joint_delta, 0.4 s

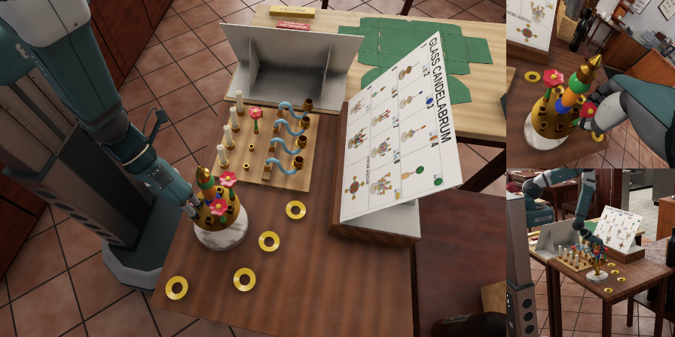R joints 26 62 134 -54 14, 407 -145 212, 9 12 -99, 80 -60 0, 26, tips 15 25 124, 21 65 126, 4 66 125. Torso joints 936. Base. Camera 626 -380 799, -15 50 -86, 98 21 -5

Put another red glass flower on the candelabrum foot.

R500501500499500514t500492500i500510500m500508500 B500500500
